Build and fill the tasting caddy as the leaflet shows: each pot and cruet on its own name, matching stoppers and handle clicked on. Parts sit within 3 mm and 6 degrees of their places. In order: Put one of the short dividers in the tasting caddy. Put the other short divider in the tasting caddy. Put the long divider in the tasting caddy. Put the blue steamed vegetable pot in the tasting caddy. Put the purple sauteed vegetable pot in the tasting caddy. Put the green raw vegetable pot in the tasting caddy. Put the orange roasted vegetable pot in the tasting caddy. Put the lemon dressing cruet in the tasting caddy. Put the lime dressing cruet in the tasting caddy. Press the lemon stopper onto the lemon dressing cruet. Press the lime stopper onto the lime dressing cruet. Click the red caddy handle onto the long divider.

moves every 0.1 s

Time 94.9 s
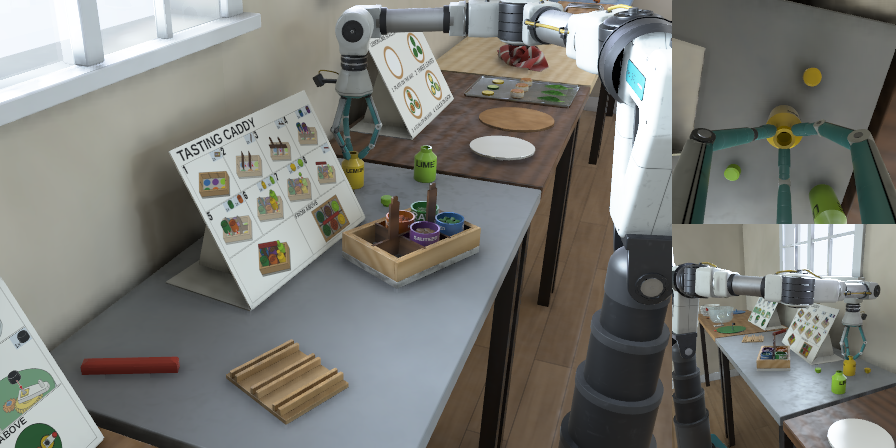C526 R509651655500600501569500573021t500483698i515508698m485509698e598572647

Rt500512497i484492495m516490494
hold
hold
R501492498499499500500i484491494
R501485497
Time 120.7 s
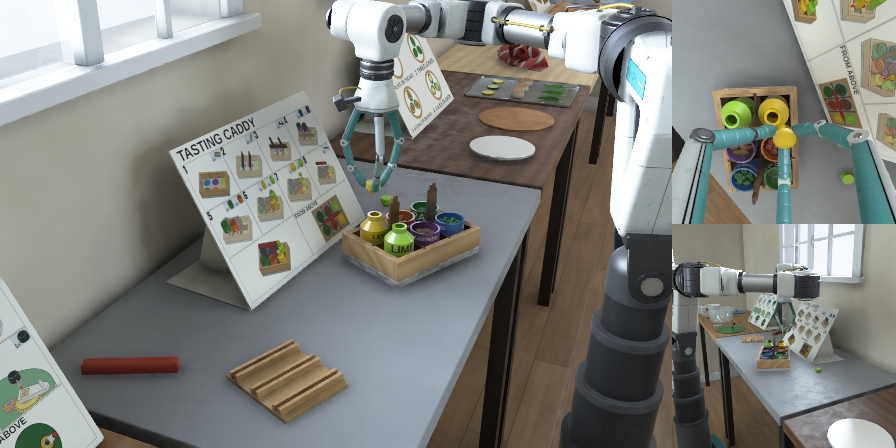C526 R516634567500600501489499599022t500483698i515509698m485508698e572570636

R503518479
R502514488
R502510494
R501506497
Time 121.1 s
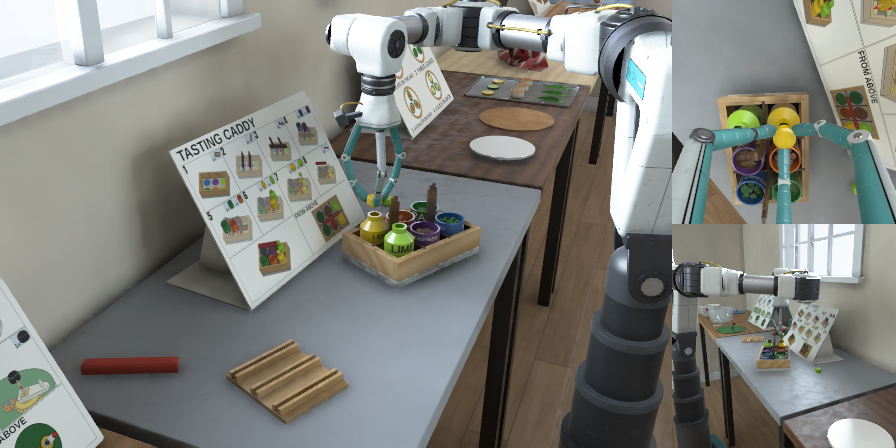C526 R517639563500600500489500599022t500483698i515509698m485508698e569572634

Rm533482484
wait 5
R501499499
hold
hold
R501503499
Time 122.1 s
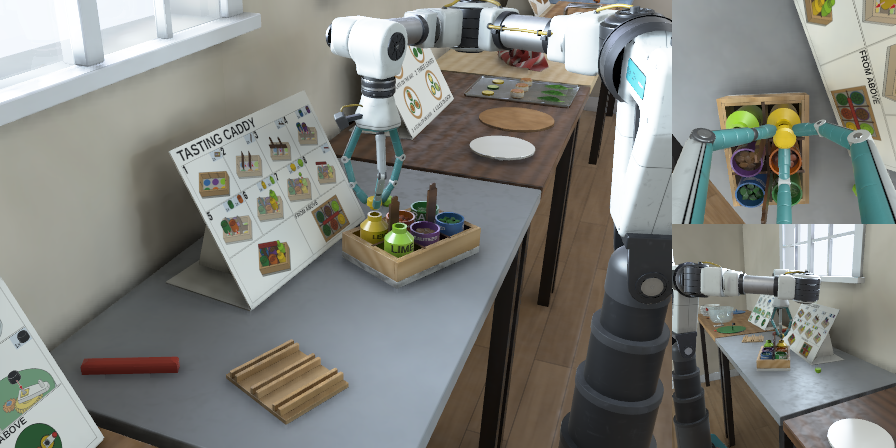C526 R517639563500600500489500599022t500483698i515509698m486509698e569573634

R502506499
R502509500
R502509499
R501509499
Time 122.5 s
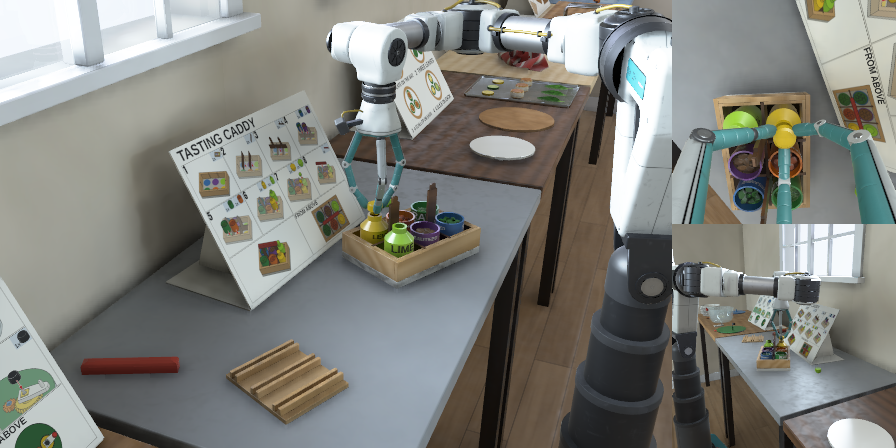C526 R517642563500600500489500599022t500483698i515509698m486509698e569574634

R501509499t500523492i467483484
R501509499
R501509499
R501510499
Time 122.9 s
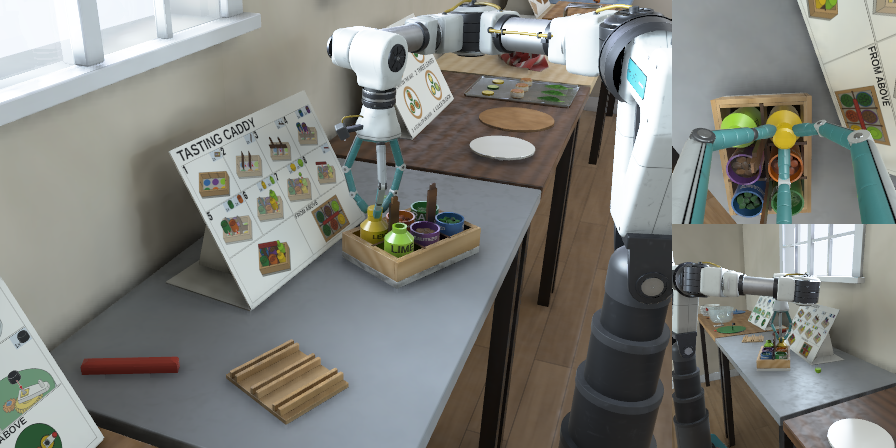C526 R517644563499600500489500599022t500483698i515509698m486509698e570575634

R501512499
R501515499
R501516500t500525491i469482486m532481485
R501516500
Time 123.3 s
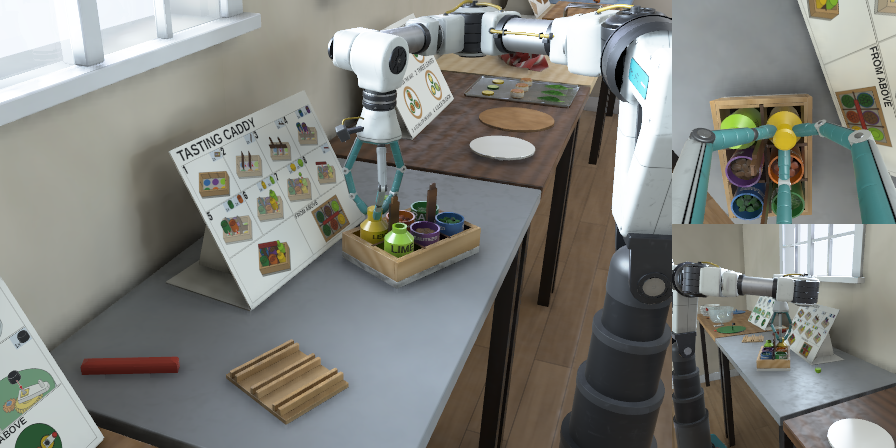C526 R517645563499600500489500599021t500484697i515509697m486509697e570575634

R501515500
R501511500
R501507500
R501506500
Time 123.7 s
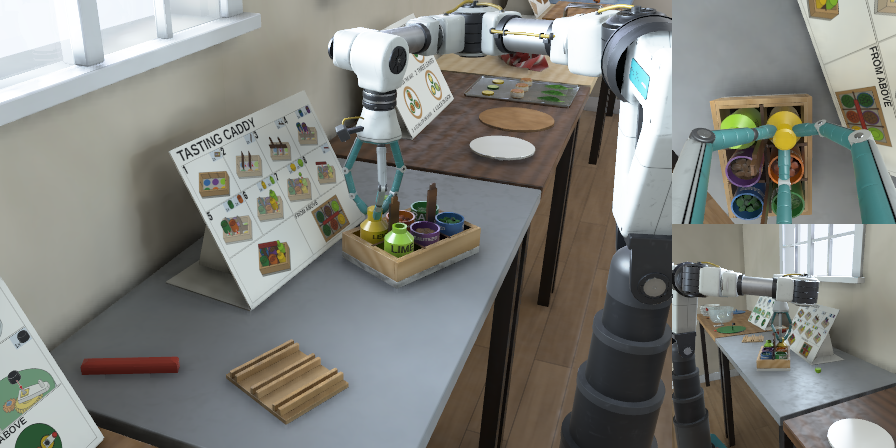C526 R517645563499600500489500599021t500484697i515509698m486509697e570576634

hold
hold
hold
R500499499500500500500
hold
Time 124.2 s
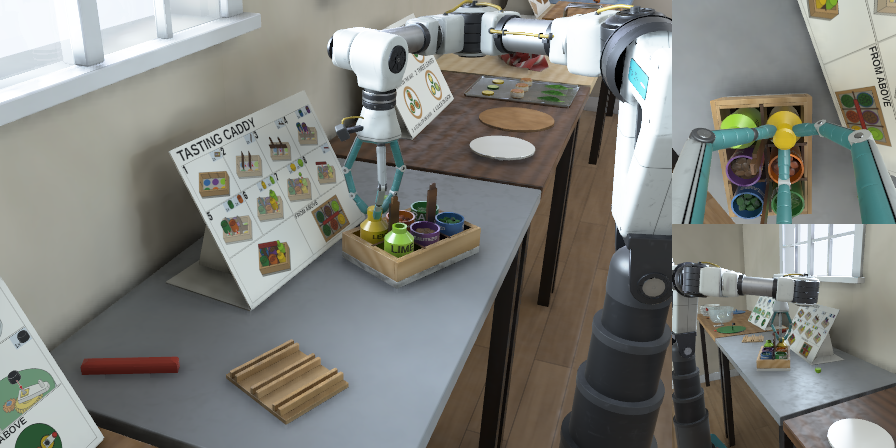C526 R517644563499600500489500599021t500483697i515509698m485509698e570575634

hold
hold
R501501499
R501499499
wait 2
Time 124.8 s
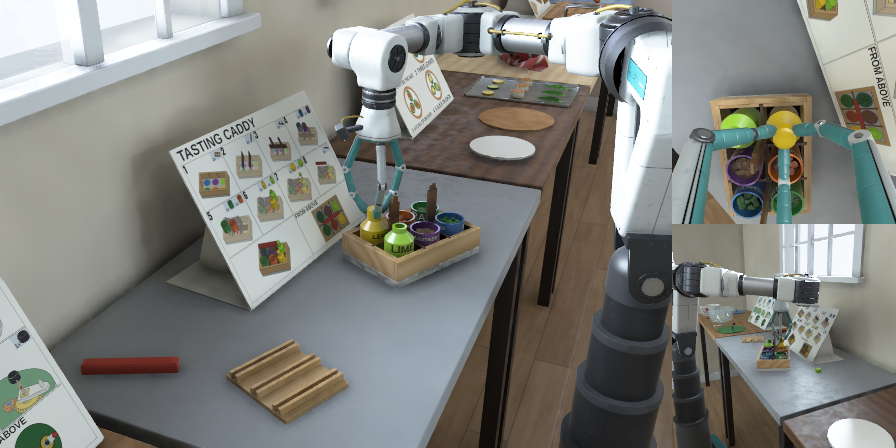C526 R517644563499600500489500599022t500484697i515509698m485509698e570575634

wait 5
Rt500522492i471483487m529483487
Rt500510497i487492495m514492495
Rt500499500i500500501m500500501
Ri501501500m499500500
Rt500499500i501501500m499501500
Rt500499499i501501499m499501499
Rt500497500i503502500m497502500
Rt500497500
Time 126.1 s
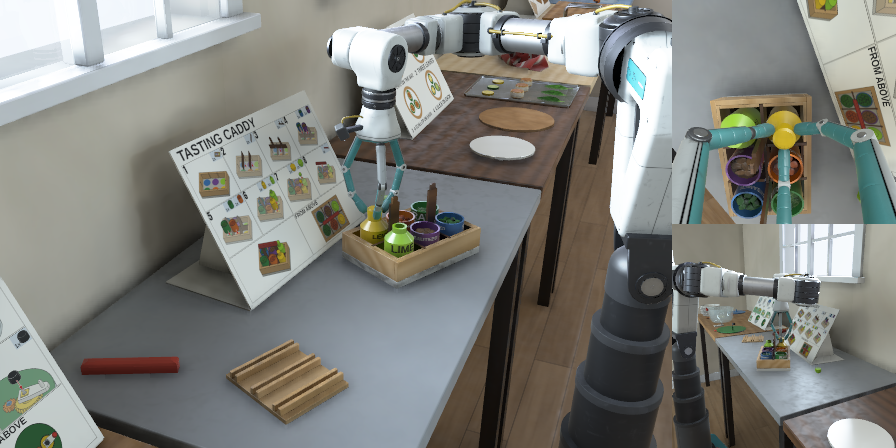C526 R517644563499600500489500599029t500480697i518511698m482510698e570575634

Rm497502500
R501497498t500498501i502501501m497501501
R502496498501500499500t500497502i502501501m498501501
R502492500i502501501m498501501
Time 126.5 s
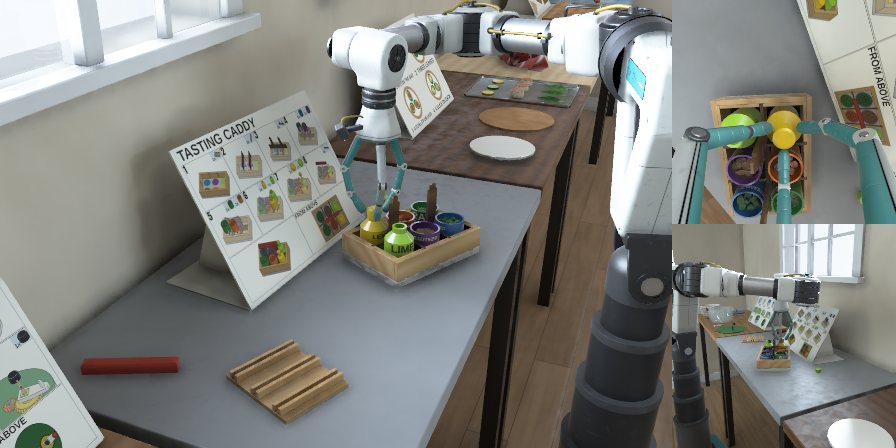C526 R517644563499600500489500599036t500476699i521513699m478512699e570575634

R502488502t500498500
R503486510t500499500
R504486519t500499500i501500500
R506488532t500497500i503501500m498501500
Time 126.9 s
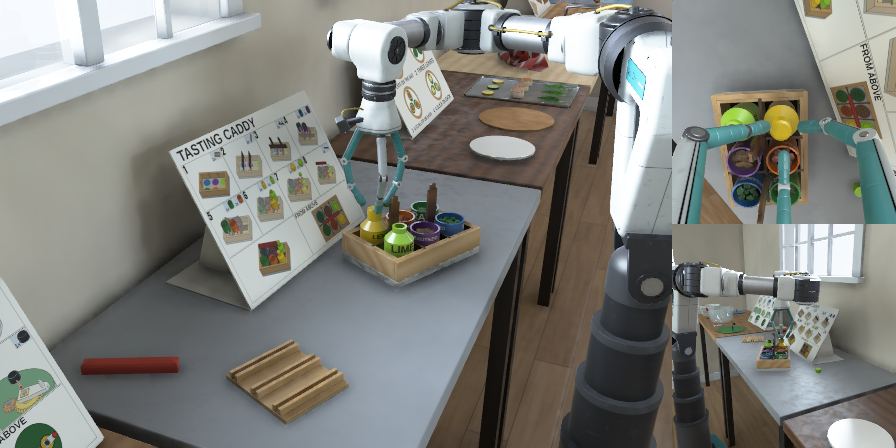C526 R518641565500600501489499599039t500474699i522513700m478513699e571574635

R508488543t500498500
R510488555m498501500
R512489563
R513492570
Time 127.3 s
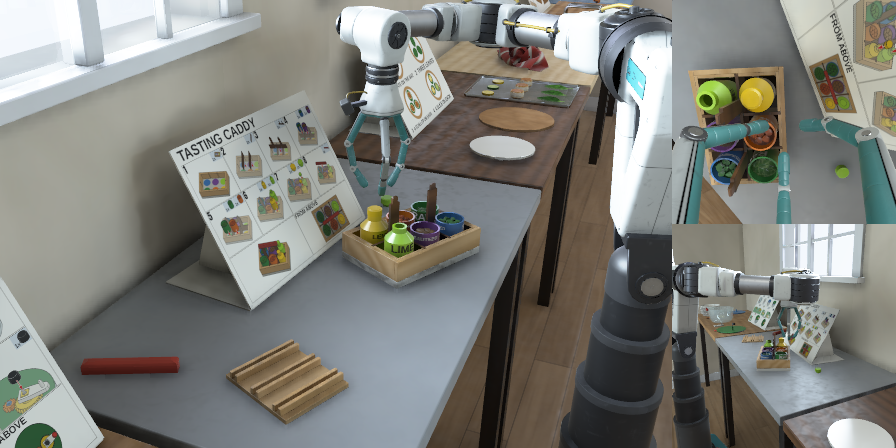C526 R520637581500600500489500599044t500472699i525514700m476514700e583572642

R513496572
R513504572
R512513571
R512523568
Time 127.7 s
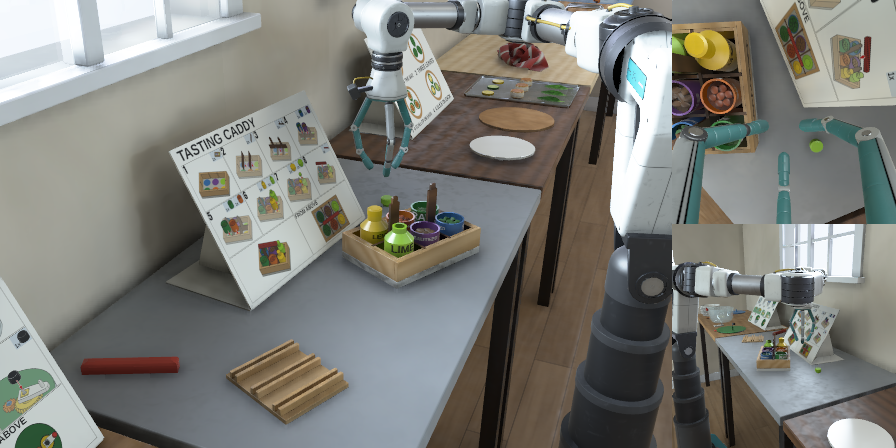C526 R524638603500600500489500599044t500472699i525514700m476514700e600571648

R510530563
R509533553
R507533541
R505529527
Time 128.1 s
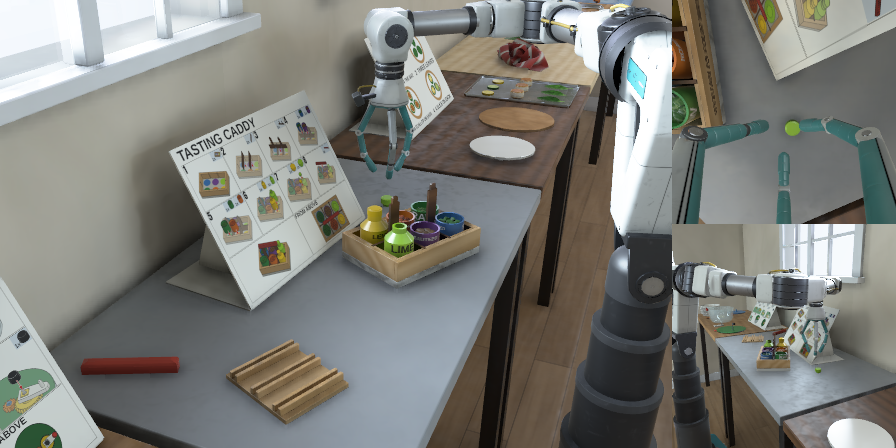C526 R526648622500600500489500599044t500472699i525514700m475514700e610571650

R504524515
R502518507
R502513502
R501507500
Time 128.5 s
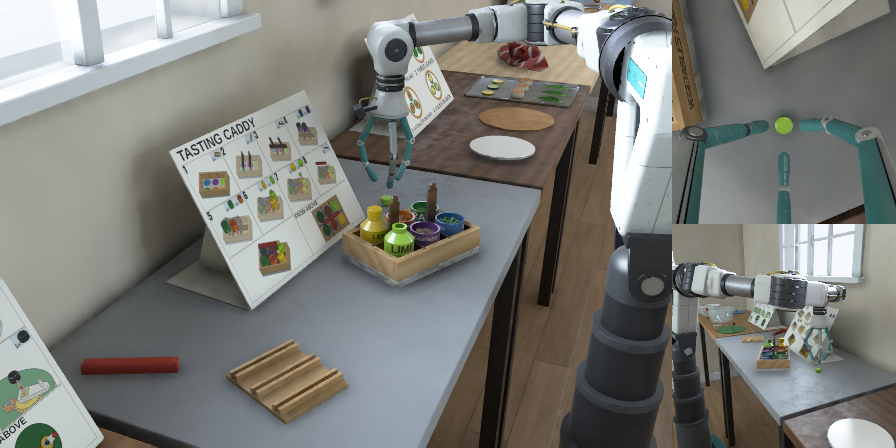C526 R527655626500600500489500599044t500472699i525514700m475514700e612573650

R501503499
hold
hold
hold
R501503498
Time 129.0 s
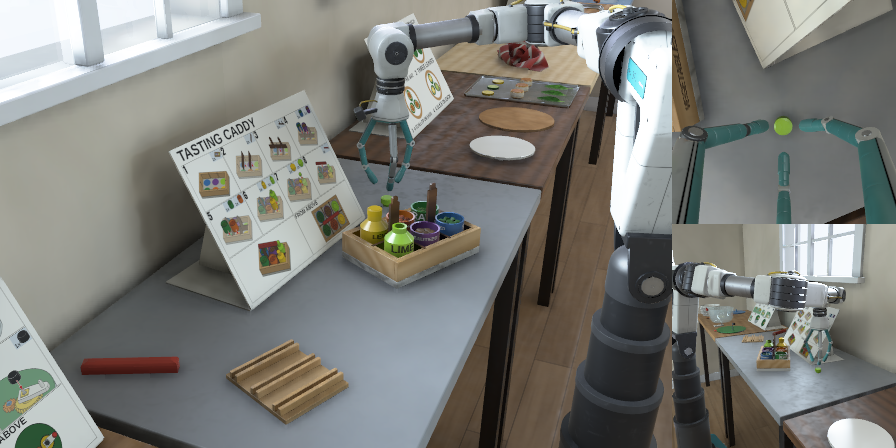C526 R527656626500600501489499599044t500472699i525514700m475514700e612573650

R501509498
R501516498500499500500
R501520499
R501521499e499501500
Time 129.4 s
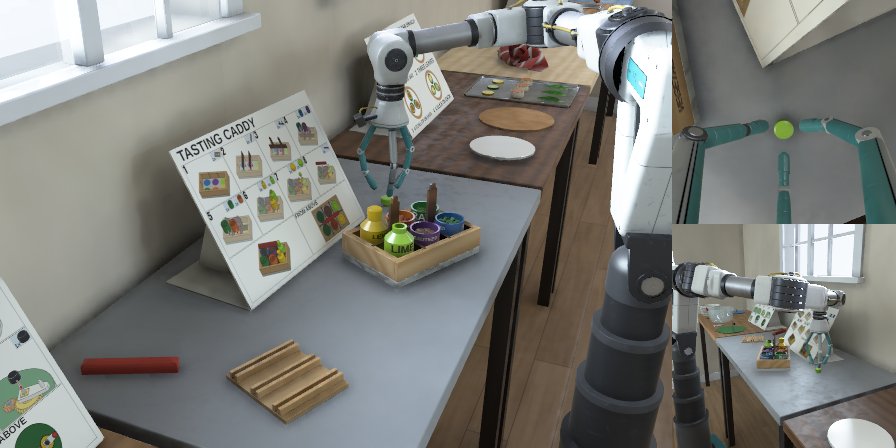C526 R527660626500600500488500599044t500472699i525514700m475514700e612574650

R501519499t500502500i497499500m503499500
R501515499t500508500i492496500m507496500
R501510499t500512500i489494500m510494500
R501506499t500506499i492495498m508495498
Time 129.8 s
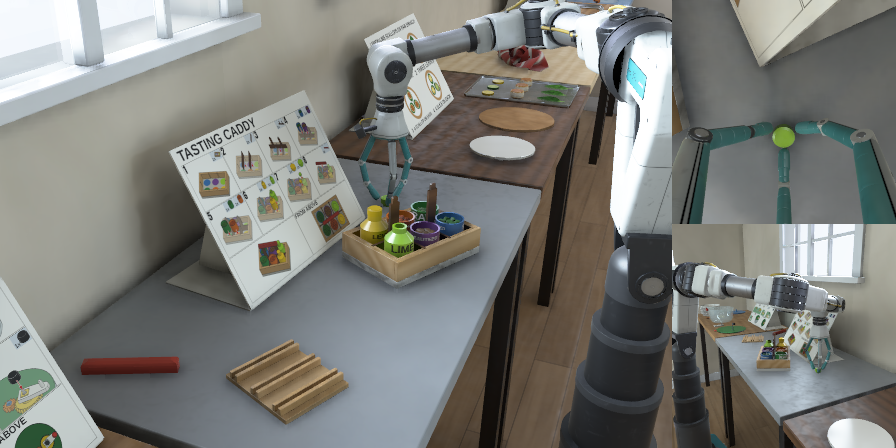C526 R527665626500600500488500599033t500477699i520512700m480512700e611574650

Rt500501500i499499500m501499500
Rt500508498i490494497m510494497
Rt500519494i477487491m522487491
Rt500528489i466480484m534481484
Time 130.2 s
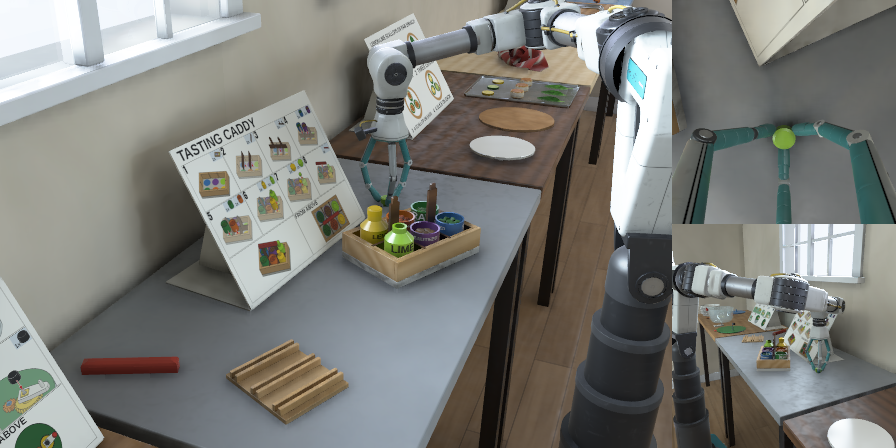C526 R527667626500600500488500599023t500483699i515509699m484509699e611574650

hold
R501498499t500525490i467480484m533481484
R501493498m533480484
R501486497
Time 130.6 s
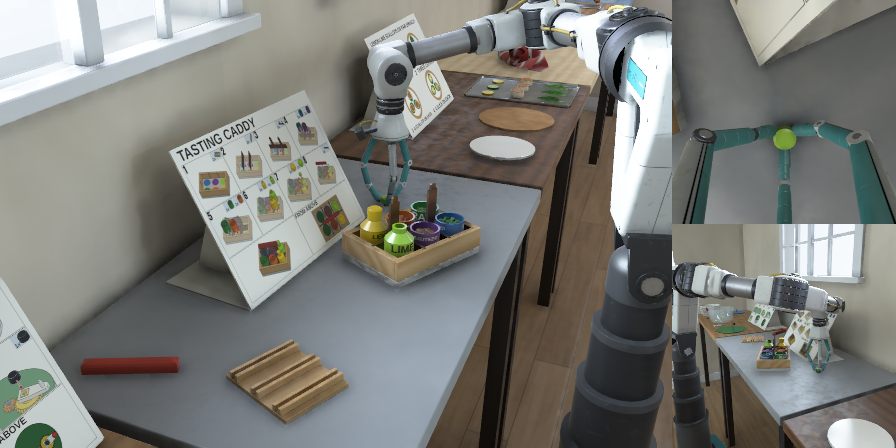C526 R527666626500600500488500599022t500484698i515509699m485509699e611574650

R501475489
R502465480
R502458466
R502453454
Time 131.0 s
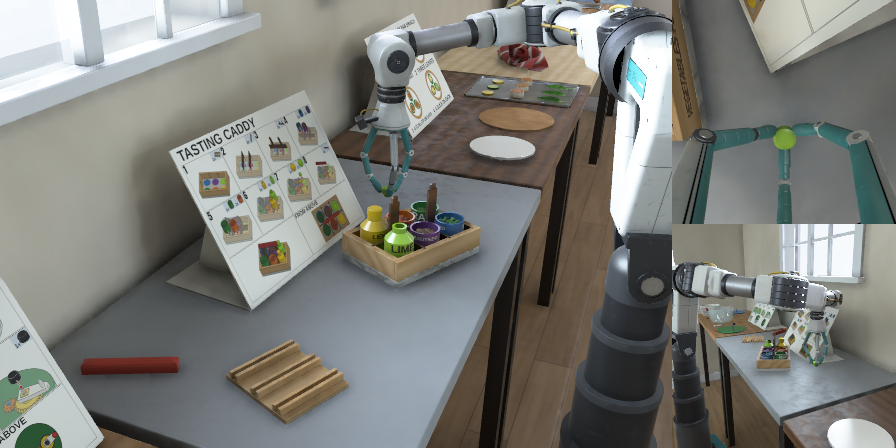C526 R528658621500600500488499599022t500484698i515509699m485509699e611573650

R503453445
R503454440
R503457437
R503459436
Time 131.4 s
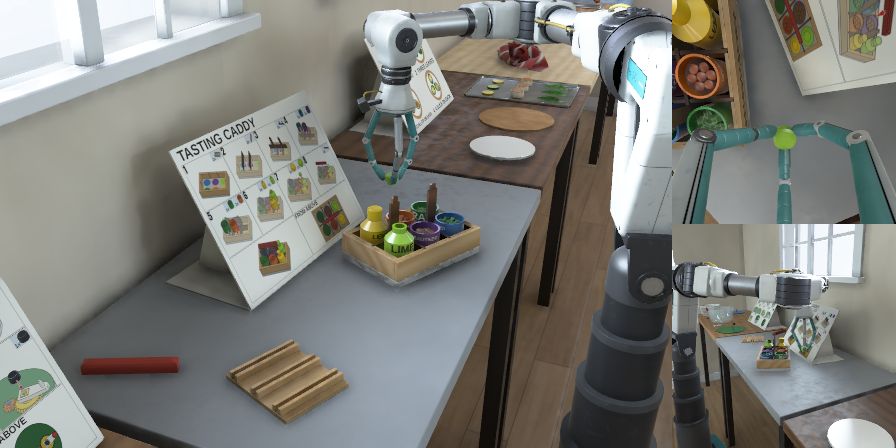C526 R528644604500600501488499599022t500484698i515509699m485509699e605571649

R503462434t500524491i466480483e462494491
R503464433499500500500e460492489
R502467431
R502471430
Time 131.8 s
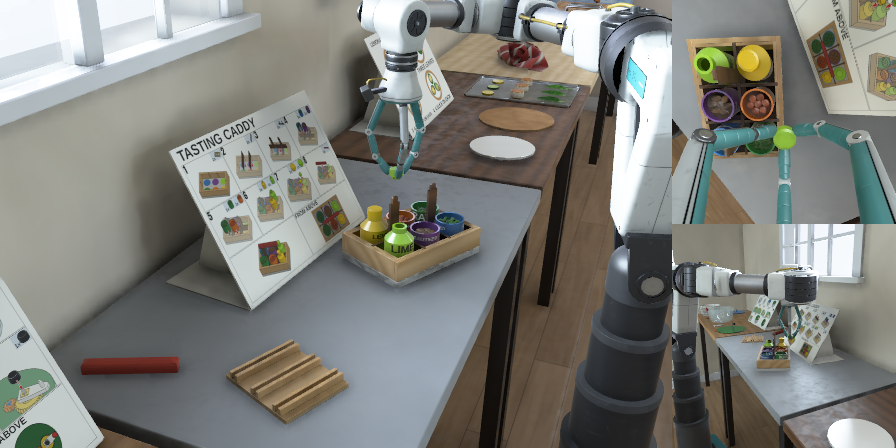C526 R529633584499600500488500599022t500484698i515509699m485509699e591569645

R501479430
R501488432
R500501440
R500511449
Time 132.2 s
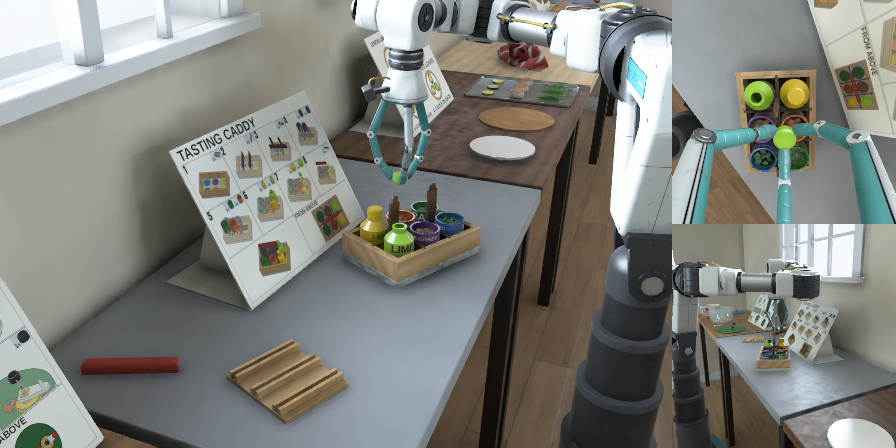C526 R528628563500600500488500599022t500484698i515509699m485509699e574569637

R500520461
R500524470e482510487
R500523478
R500519484
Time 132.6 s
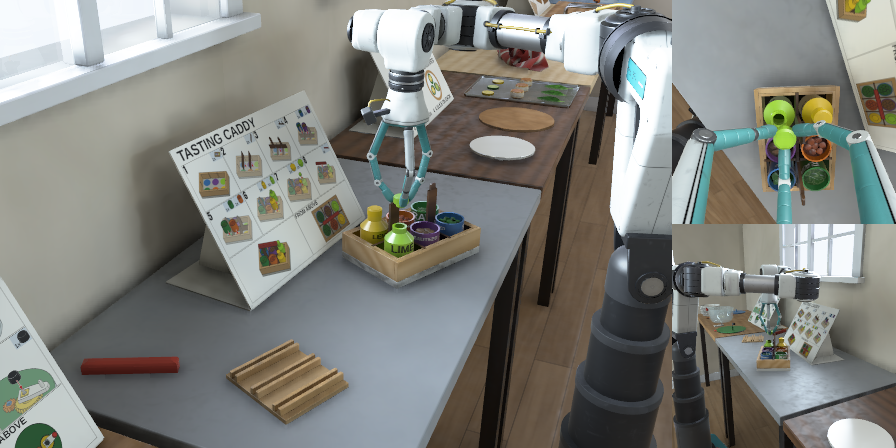C526 R528635552500600500488500599022t500484698i515509699m485509699e565572632

R500514490
R500510494
hold
hold
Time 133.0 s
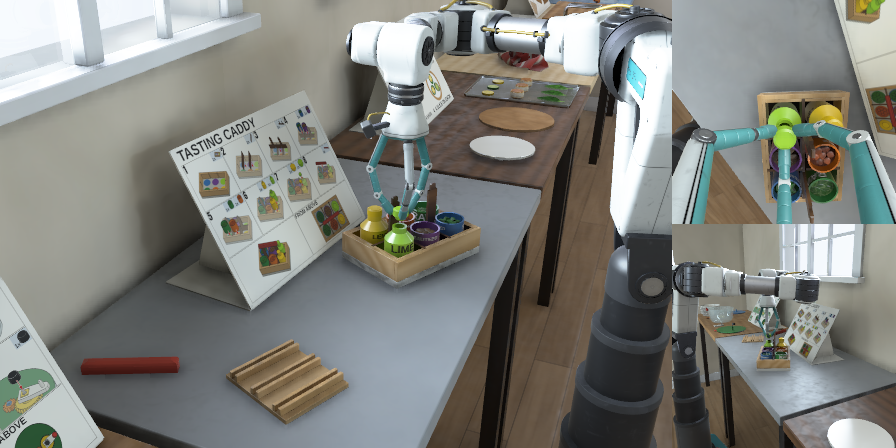C526 R528639550500600500488500599022t500484698i515509699m485509699e564574630

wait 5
R501499499
hold
hold
R501503499
R501506499501501500500
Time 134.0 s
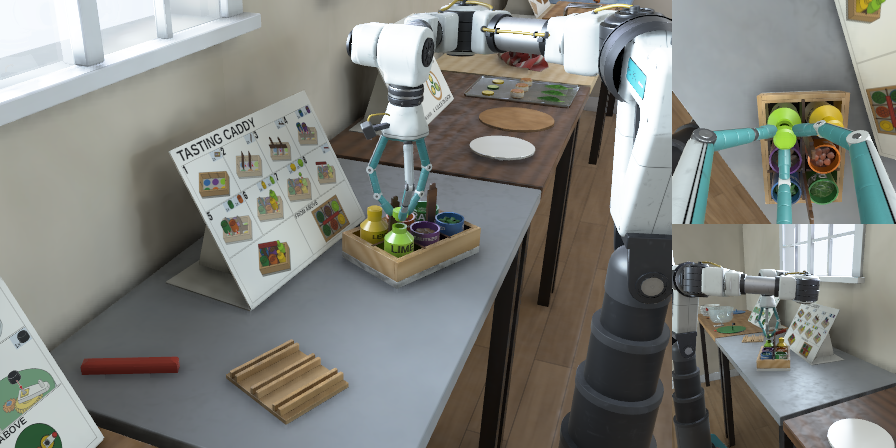C526 R528639550500600500488500599022t500484698i515509699m485509699e564574630

R501509499
R501510499
R501510499
R501509499
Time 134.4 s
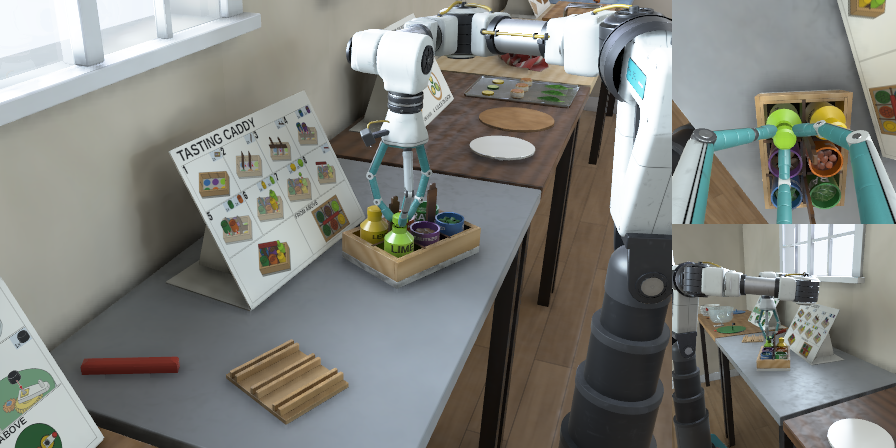C526 R528642550500600500489499599022t500484698i515509699m485509699e564575630

R501509499
R501509499
R501510499
R501513499
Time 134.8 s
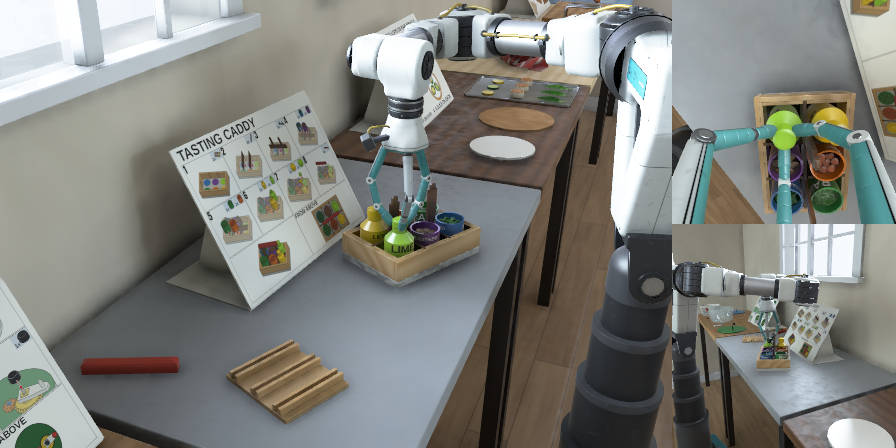C526 R528644550499600500489499599021t500484698i515509699m485509698e564576630

R501515500
R501516500
R501516500
R501515500t500525491i467481485
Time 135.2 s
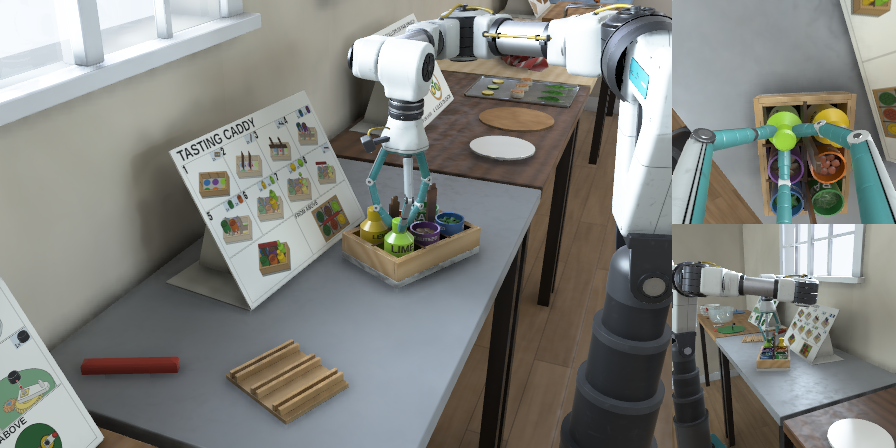C526 R528645550499600500489500599021t500484697i515509698m485509698e564577630

R501511500
R502507500
R502506500
hold
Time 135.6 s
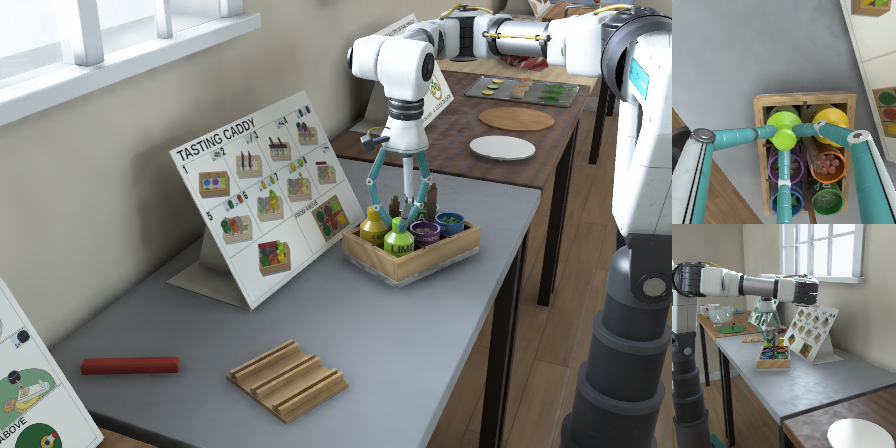C526 R528645550499600500489500599021t500484698i515509698m485509698e564577630

hold
hold
R500499499500500500500
hold
hold
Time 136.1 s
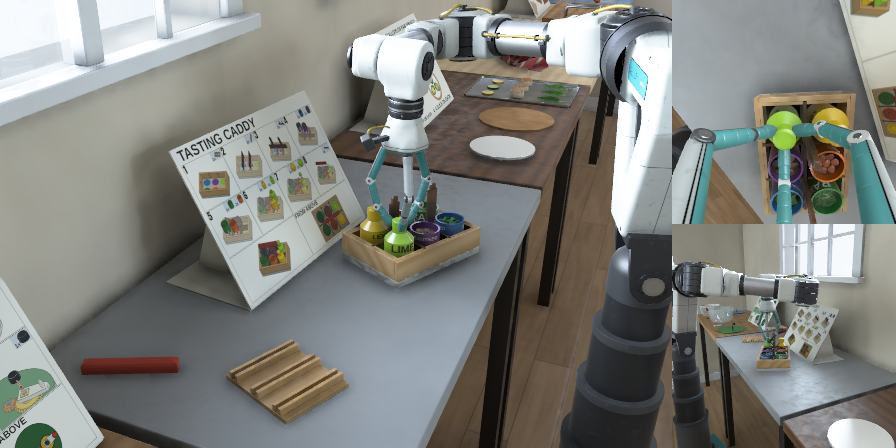C526 R528644550499600500489499599021t500484698i515509698m485509698e564577630

hold
R501499499
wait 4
R501499499
hold
hold
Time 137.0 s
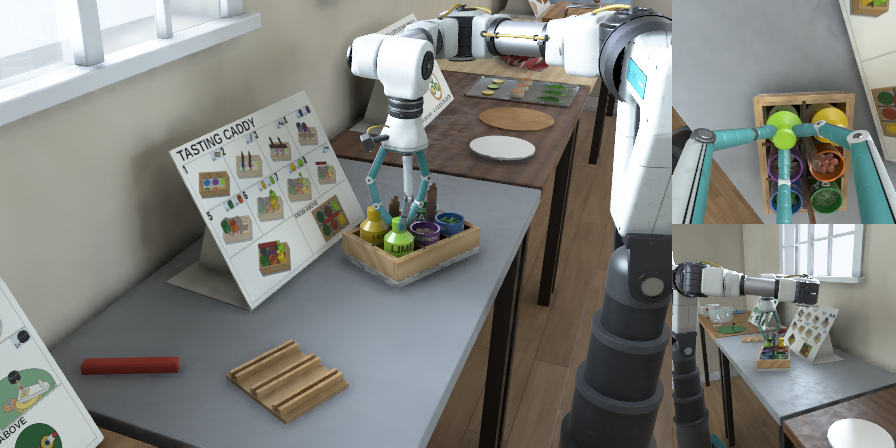C526 R528644550499600500489500599024t500483698i516510699m484510699e564576630

hold
Rt500515495i480488492m521488492
Rt500503499i496498499m504498499
Rt500499500i501500500m499500500
Rt500499500i501501500m499501500
Rt500499500i501501500m499501500
Rt500498500i502501500m498501500
Rt500494500i505503500m495502500
Rt500493501i505502500
